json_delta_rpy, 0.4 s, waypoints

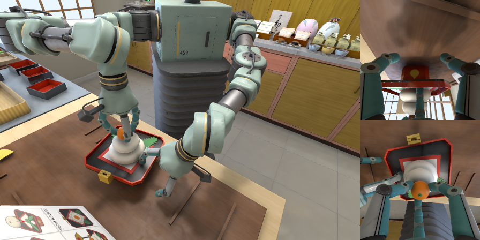R 440 -292 165, 1 -1 -100, -95 -30 -1, 33, tips 0 -24 146, 18 17 145, -24 8 145. L 519 -206 63, -27 -40 -88, 96 -14 -23, 97, tips 0 56 147, 48 -27 147, -50 -29 146. Base. Camera 825 -236 515, -75 20 -63, 22 97 5

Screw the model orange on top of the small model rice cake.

{"right": {"position": {"x": -4.3, "y": 0.7, "z": -5.0}, "rotation": {"roll": 0.3, "pitch": 0.3, "yaw": 53.6}, "grip": 0.13, "thumb": {"thumb_x": 1.0, "thumb_y": 34.4, "thumb_z": -21.1}, "index": {"index_x": -33.7, "index_y": -30.9, "index_z": -29.9}, "middle": {"middle_x": 39.2, "middle_y": -17.2, "middle_z": -27.0}}, "left": {"position": {"x": -3.1, "y": -4.4, "z": -3.9}, "rotation": {"roll": 0.9, "pitch": -0.4, "yaw": 0.0}, "grip": 0.72, "thumb": {"thumb_x": 0.0, "thumb_y": 0.1, "thumb_z": 0.0}, "index": {"index_x": 0.3, "index_y": -0.1, "index_z": -0.2}, "middle": {"middle_x": -8.0, "middle_y": -2.0, "middle_z": 0.0}}, "base": {"forward": -0.1, "left": 0.0, "turn_left": 0.0}}
